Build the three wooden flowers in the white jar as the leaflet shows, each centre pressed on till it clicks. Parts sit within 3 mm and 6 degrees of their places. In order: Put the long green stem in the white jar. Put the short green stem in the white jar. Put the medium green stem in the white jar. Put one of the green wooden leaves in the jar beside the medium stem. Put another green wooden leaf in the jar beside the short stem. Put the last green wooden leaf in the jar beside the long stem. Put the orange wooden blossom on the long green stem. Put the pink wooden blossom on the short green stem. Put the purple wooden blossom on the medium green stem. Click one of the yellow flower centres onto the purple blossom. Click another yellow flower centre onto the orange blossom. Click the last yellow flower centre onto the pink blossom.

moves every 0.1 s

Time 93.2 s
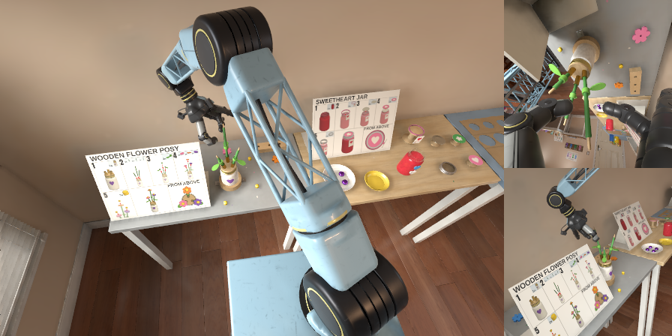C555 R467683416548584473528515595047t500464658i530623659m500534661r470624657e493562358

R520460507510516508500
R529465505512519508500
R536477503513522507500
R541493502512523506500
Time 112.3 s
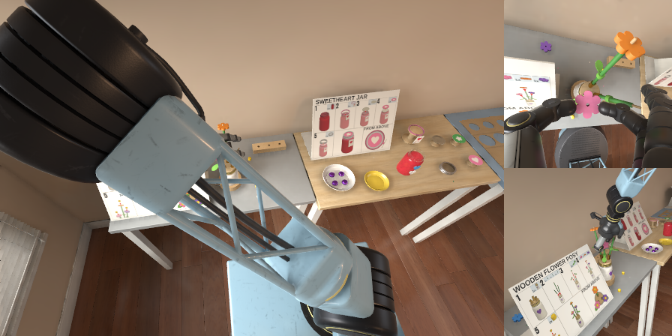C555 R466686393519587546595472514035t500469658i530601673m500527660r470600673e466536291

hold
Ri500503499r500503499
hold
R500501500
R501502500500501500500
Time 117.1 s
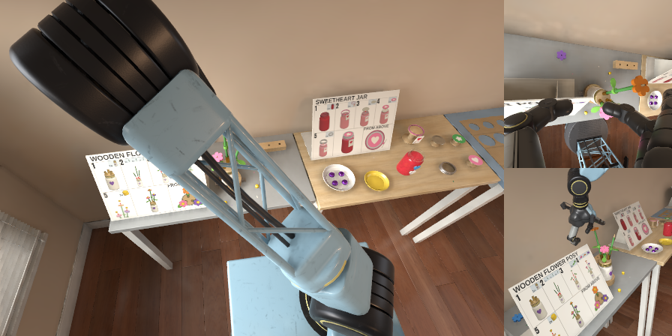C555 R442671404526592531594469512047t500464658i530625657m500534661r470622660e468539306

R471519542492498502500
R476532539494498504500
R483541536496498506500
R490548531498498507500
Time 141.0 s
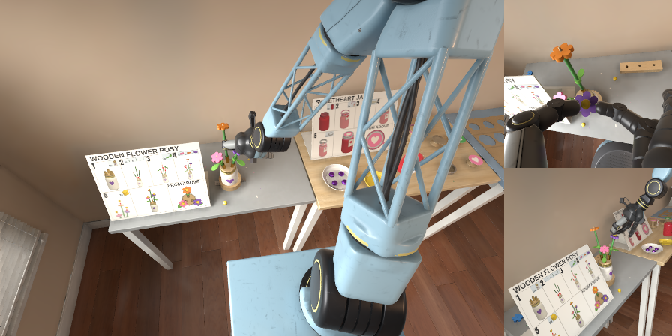C555 R490679395466578553594529518024t500475658i530624657m500522660r470621660e551521329

R505495488i500501500
R504495486498500498500
R503499484495499496500
R499507483494499494500
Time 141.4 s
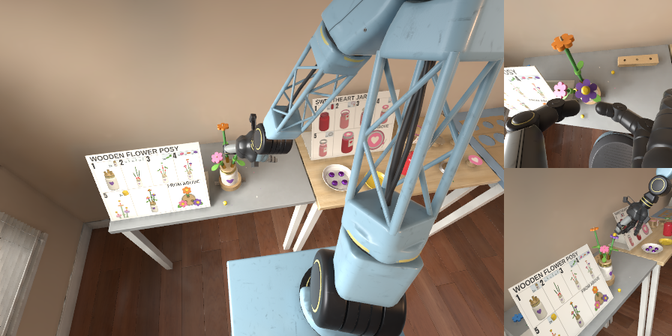C555 R491678388469581549595526518024t500475658i530625657m500522660r470624657e550517323

R496516485493499492500e477500501
R492524486492498491500e474506511
R488533485493497491500e471514524
R486541483495497491500e469523536
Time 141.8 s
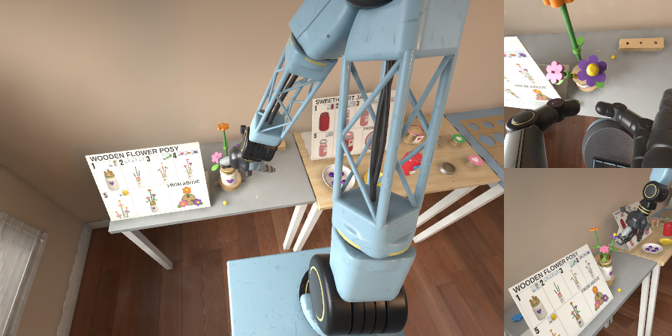C555 R487691381478589540597516519024t500475658i530625657m500522660r470624657e539520329

R485548483498497492500e468530543
R485550484499497494500e466537544
R484549486500497495500
R484548488501497495500
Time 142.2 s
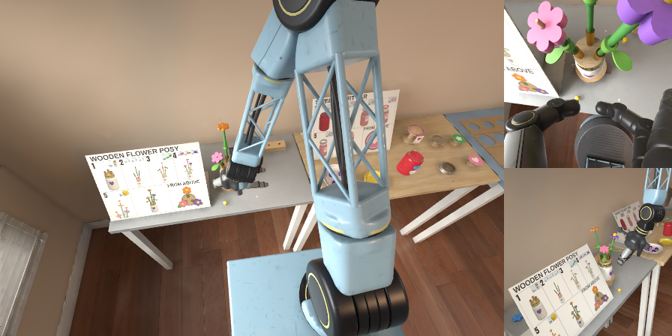C555 R481712375484591537597507524024t500475658i530625657m500522660r470624657e526536348

R484549490501497495500
R484548492501497496500
R485544496500498496500
R487539498498498495500
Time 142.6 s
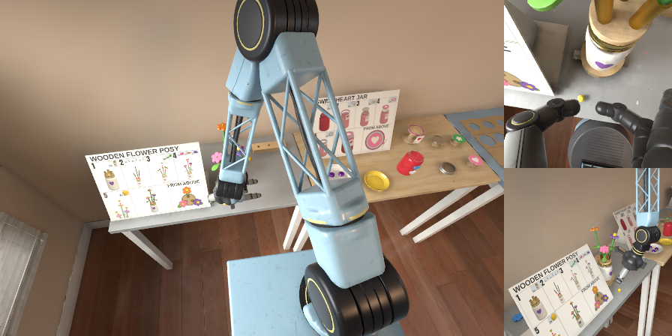C555 R475730372488592537596502527024t500475658i530625657m500522660r470624657e511556362

R490530500498498496500
R493522502498499497500
R496513502498500498500
R497507501
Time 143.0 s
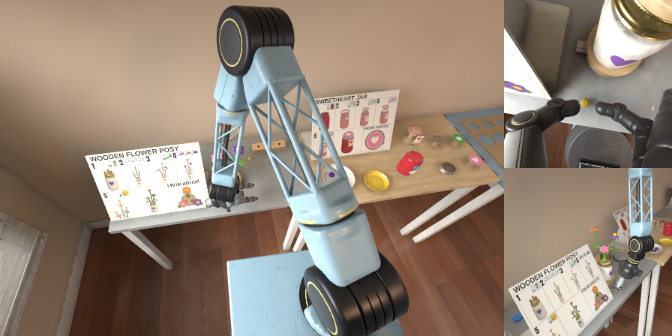C555 R471741373492594534596498529024t500475658i530625657m500522660r470624657e502565365

hold
R500500500
hold
hold
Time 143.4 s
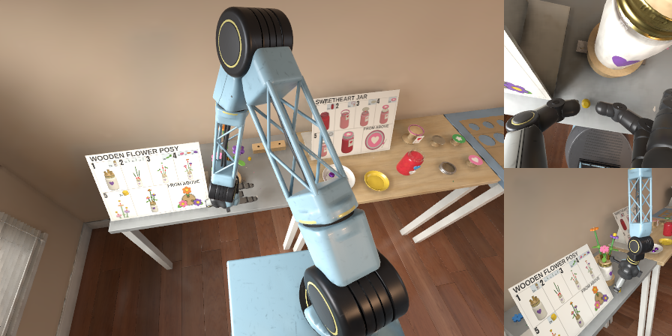C555 R471742373492594534596498529024t500475658i530625657m500522660r470624657e501565365

R500502500
R500504500500499500500
R499507499
R499509499
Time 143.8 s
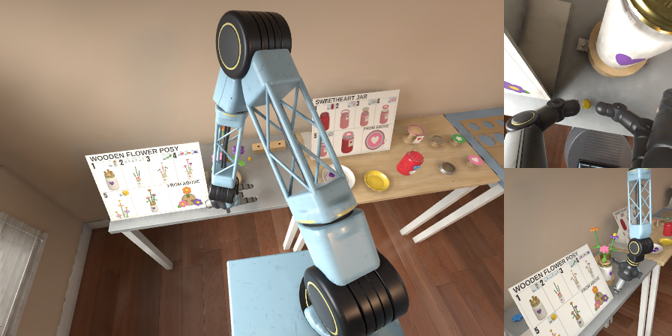C555 R471744373492594533595498530024t500475658i530625657m500522660r470624657e501567366

R499507500
R500504501
R500502500
hold
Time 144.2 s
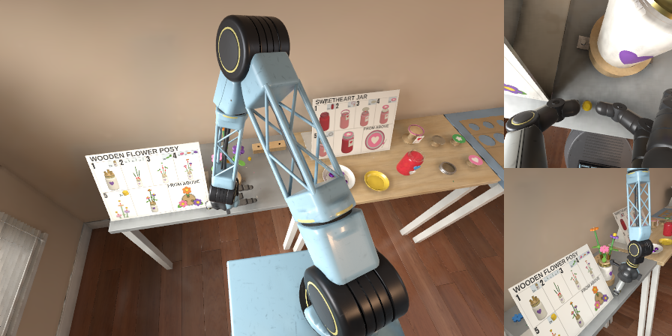C555 R471746373492594533596498530024t500475658i530625657m500522660r470624657e501569367

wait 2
Rt500504500m500496500
Rt500505500m500495500
Rm500495500
Rt500504500m500495500
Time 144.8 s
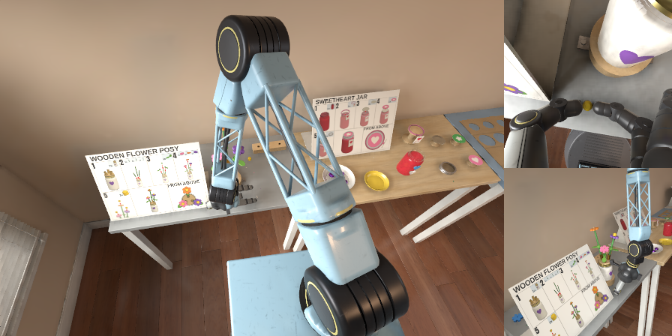C555 R471746373492594533596498530016t500479658i530625657m500518660r470624657e501570368

Rt500503500m500495500
Rt500503500m500495500
Rt500504500m500495500
Rt500499499m500499499
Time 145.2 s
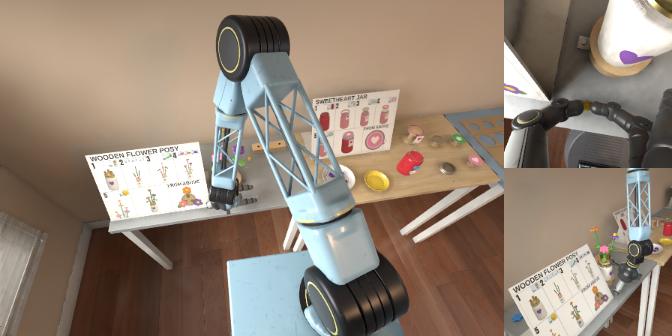C555 R471745373492594534596498530009t500482659i530625657m500514661r470624657e501569368

Rt500501498i500499501m500496497r500499501
Rt500503497i500495504m500494496r500495504
Rt500505497i500491507m500493496r500493506
Ri500492506r500493506
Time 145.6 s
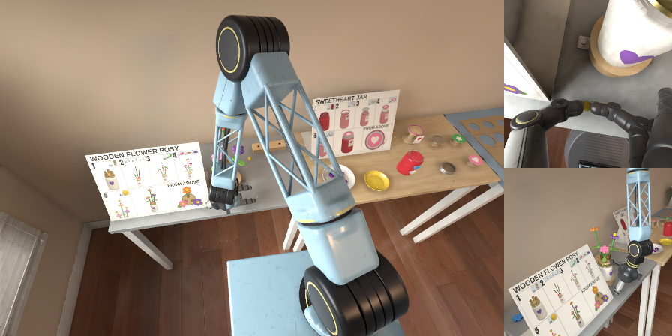C555 R471746373492594533596498530009t500481658i530618662m500513660r470619662e501570368

R500499500i500492506m500492496r500492506
R500496500i500492506r500492506
R501490499i500492505r500492506
R501483498501501500500i500492505r500492505
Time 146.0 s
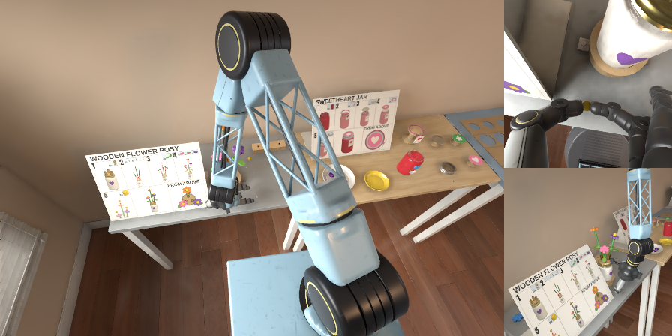C555 R471743373492594534596497529009t500481658i530609669m500513660r470611668e501567366

R502475497503502500500i500492505r500492505
R504466496504502500500i500492505
R506458497504503501500i500492505r500493504
R507452498504505501500
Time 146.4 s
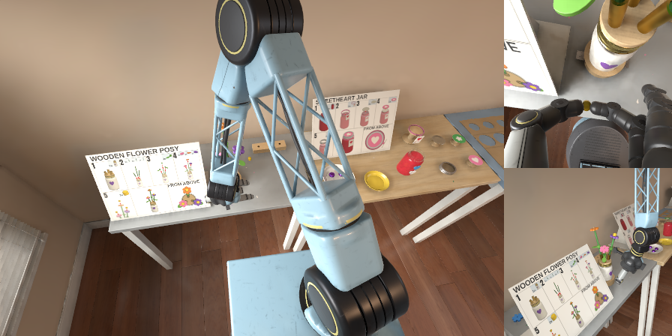C555 R473727371493592539597497525009t500481658i530600675m500513660r470603673e503554358

R508448501503506501500e517453463
R507446504502506500500i500499500r500497501e532453466
R508447508500505500500e541458469
R508450512498505500500r500497501e541462469
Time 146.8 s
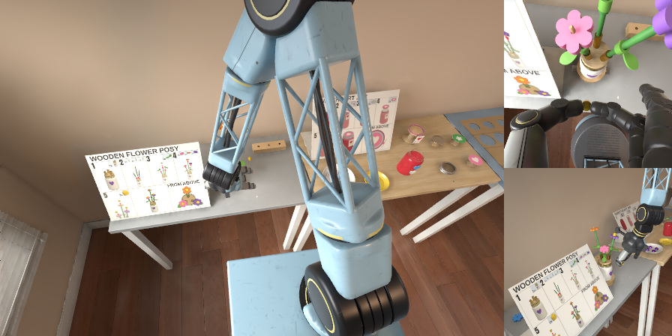C555 R476703374496591542599497517009t500481658i530598675m500513660r470599675e516534343

R505454514497505501500i500498500r500496502e535467469
R502460515496504501500e523474469
R502466516496503500500e520480474
R501468517496503500500i500499501e524487484
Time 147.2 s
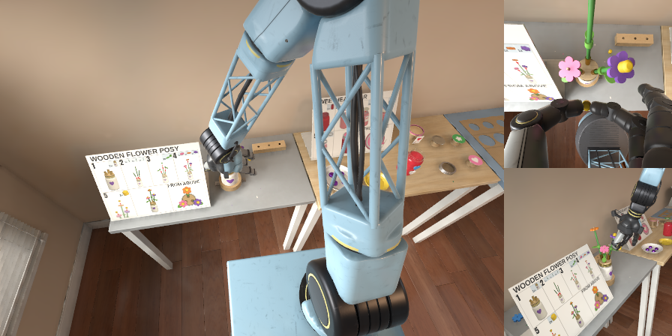C555 R478687380498593538599498511009t500481658i530595676m500513660r470595676e528522330

R500471519496503500500e525492491
R499472521496503500500e523495496
R498473522495503500500e522498500
R497471529493503500500
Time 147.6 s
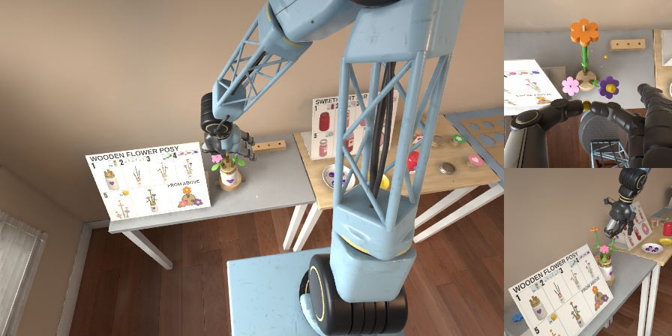C555 R477674389500595531600498506009t500481658i530595676m500513660r470595677e538519327

R496470539492503500500
R494474546490503500500
R492481548489503499500
R492490545490503499500
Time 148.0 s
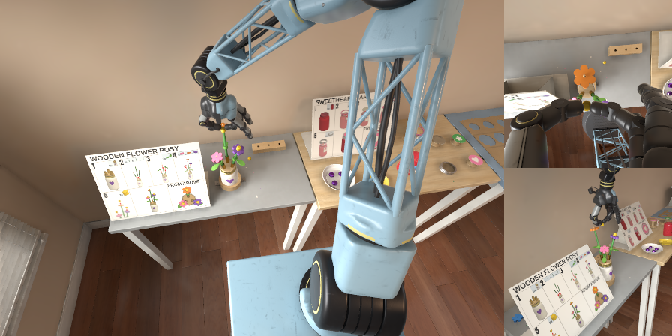C555 R474664408501599517600498502009t500481658i530595677m500513660r470595677e548526338

R493498539492503499500
R495504529494502499500
R497507518496502499500
R499507509498501500500
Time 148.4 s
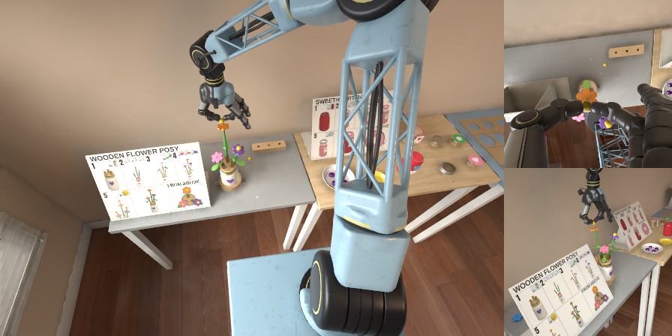C555 R472665418503600508600497499009t500481658i530595677m500513660r470595677e549537351

R499505503
R500503501
hold
hold
hold
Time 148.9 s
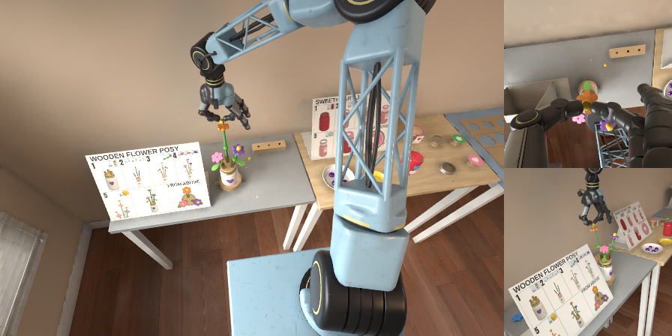C555 R472666419503600508600498499009t500481658i530595677m500513660r470595677e549538353

hold
R501501500500500499500
R501503500499499498500
R501503500499499498500
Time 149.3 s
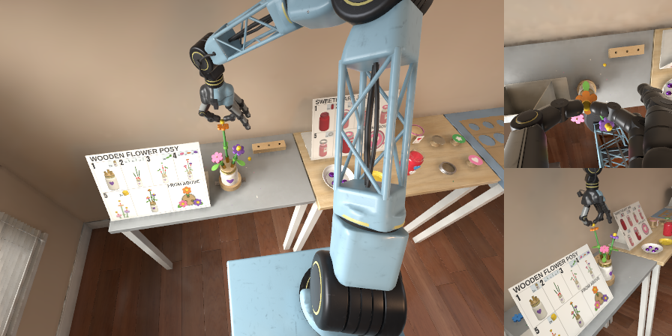C555 R472667419504600507600496500009t500481658i530595677m500513660r470595677e548539354

R501503500500500499500
R501503499
R500503498
R500504499
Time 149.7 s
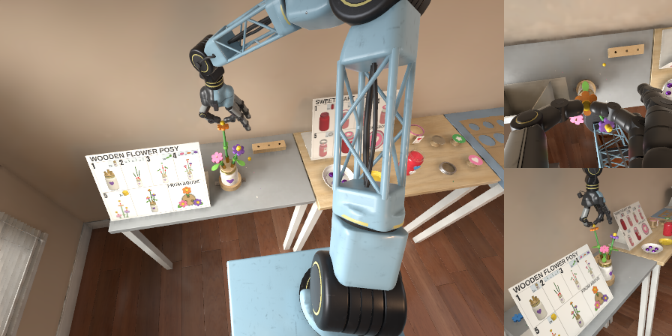C555 R473668419505600507600495500009t500481658i530595677m500513660r470595677e548539354

R500503499
R500503499
R500503499
R501503499
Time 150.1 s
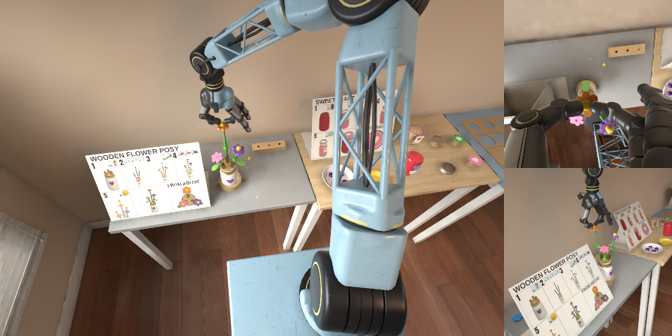C555 R473670418505600507600495500009t500481658i530595677m500513660r470595677e547539354

R501503499
R501504499
R500500500
hold
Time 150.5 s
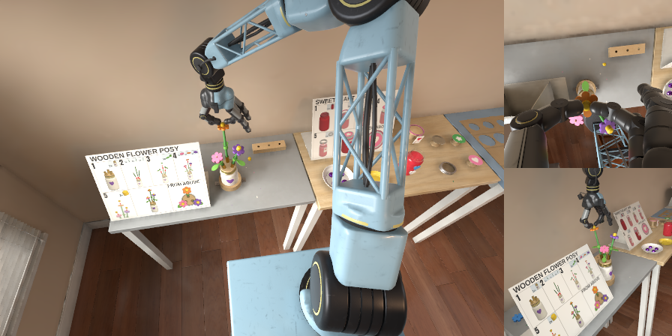C555 R473670418505600507600495500009t500481658i530595677m500513660r470595677e547539354

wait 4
Rm500494498
Rt500502499m500498499
Rt500499500m500501500
hold
Rt500498500m500501500
Rt500497500i500507497m500504500r500507497
Rt500495500i500517491m500507500r500517491
Rt500495500i500521487m500508500r500521487
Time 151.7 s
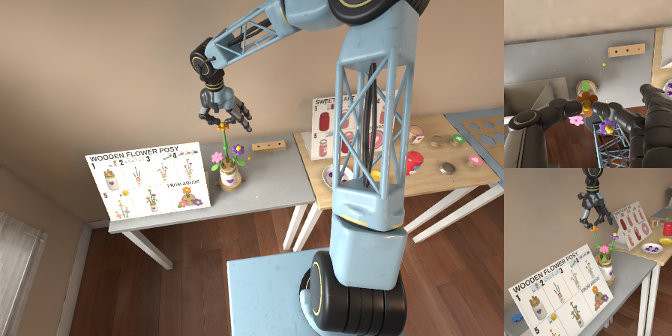C555 R473670418505600507600495500016t500478658i530602673m500517660r470602673e547539354

Rt500497500i500519487r500518488
Ri500512491r500514489
Ri500509493
Ri500505495r500505495
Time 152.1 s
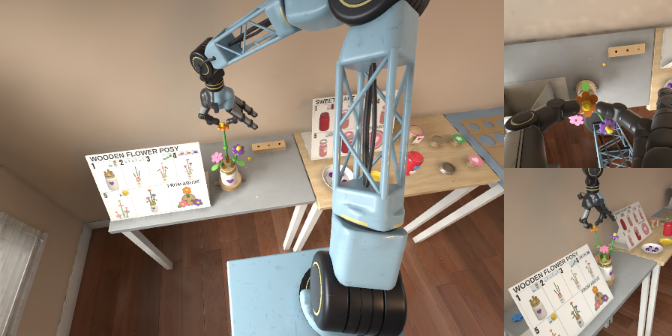C555 R473670418505600507600495500024t500475658i530621660m500523660r470622660e547539354

Rr500503497
R500498499i500502498
R500495496
R500491493
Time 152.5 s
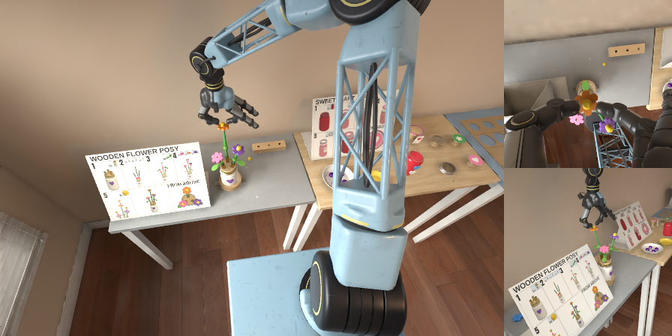C555 R473669418505600507600495500025t500475658i530625657m500523660r470624657e548539354

R500488491
R503487496500501501500
R507489503499502503500
R514497516499502505500
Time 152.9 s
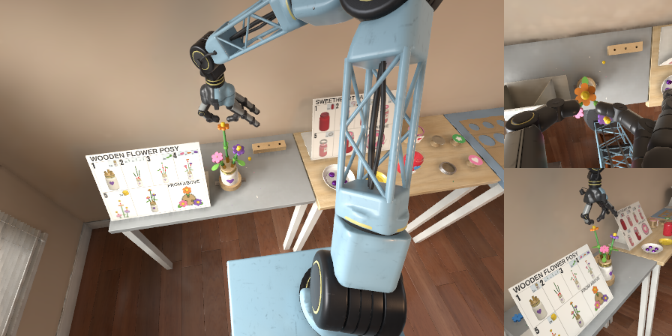C555 R474664416503600507600497498025t500475658i530625657m500523660r470624657e550536351

R520507527499503506500
R524521531499503506500
R526532531500503506500
R525543525500502504500
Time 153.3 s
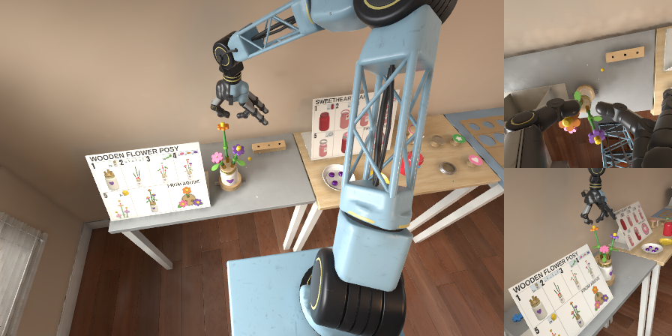C555 R483672429495600506600506494025t500475658i530625657m500523660r470624657e560543357

R523550518501501503500e510525521
R519555512502500501500
R516557508503500499500
R513559505503500498500
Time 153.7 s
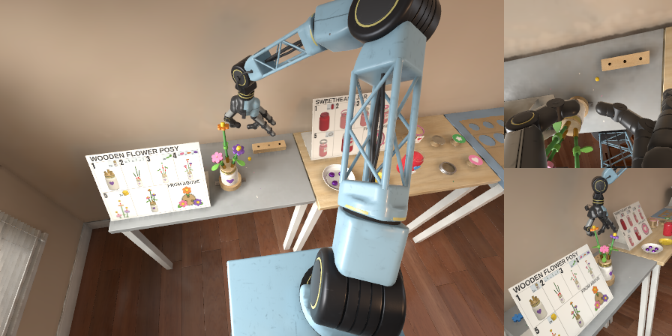C555 R492695435493599507599508493025t500475658i530625657m500523660r470624657e562555367

R511560502504500497500
R508559499504500497500e475521517
R505557498504499496500
R504554497505499495500
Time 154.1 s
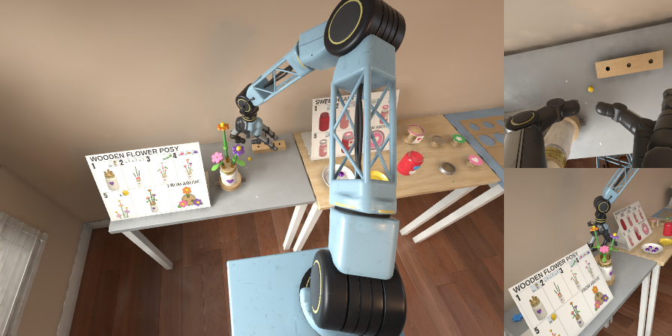C555 R496720436497599511600504494025t500475658i530625657m500523660r470624657e555566375

R503550497505500495500
R502540497504500496500
R501530497503499497500
R500520498
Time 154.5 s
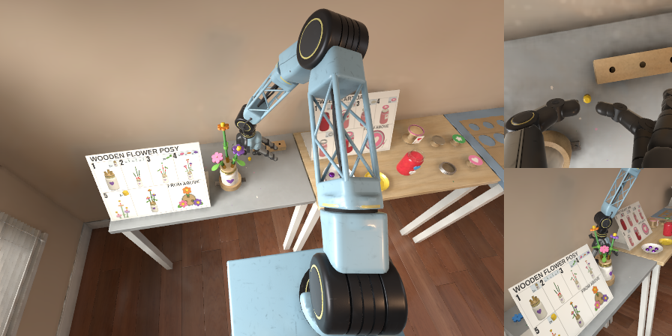C555 R497739435502599516600499495025t500475658i530625657m500523660r470624657e543575380

R500511499
R500504500501500499500
R500501500
hold
